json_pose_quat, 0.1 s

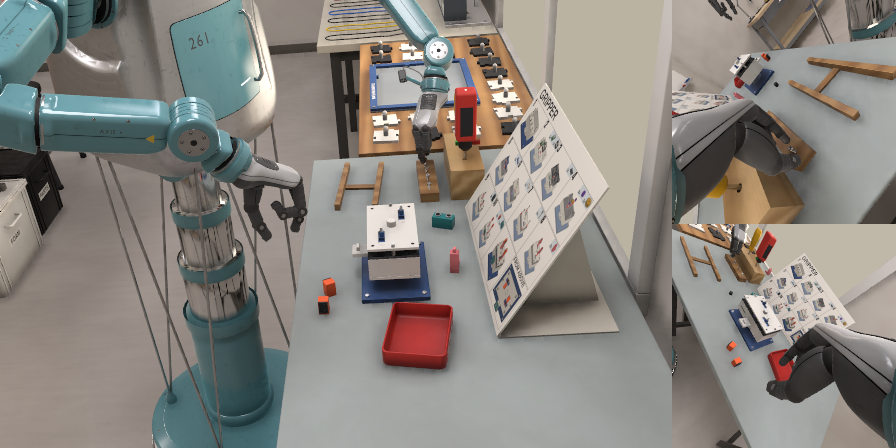R 411 -248 1019, 0 0 -100, 57 82 0, 17, tips 15 24 124, 15 69 125, 7 44 74. L 342 383 846, 0 0 -100, -25 97 0, 12, tips 16 -28 125, 16 -65 125, 6 -43 74. Base. Camera 1036 -1015 1599, -49 71 -51, 85 52 -9
{"right": {"position": [0.411, -0.248, 1.019], "rotation": [0.002, 0.300, 0.954, 0.002], "gripper": 0.017, "thumb": [0.015, 0.024, 0.124], "index": [0.015, 0.069, 0.125], "middle": [0.007, 0.044, 0.074]}, "left": {"position": [0.342, 0.383, 0.846], "rotation": [0.000, 0.127, -0.992, -0.001], "gripper": 0.012, "thumb": [0.016, -0.028, 0.125], "index": [0.016, -0.065, 0.125], "middle": [0.006, -0.043, 0.074]}, "base": [0.000, 0.000, 0.000]}

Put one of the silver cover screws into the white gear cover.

{"right": {"gripper": 0.018}, "left": {"position": [0.343, 0.383, 0.841], "gripper": 0.011, "thumb": [0.015, -0.029, 0.124], "index": [0.016, -0.066, 0.126]}}
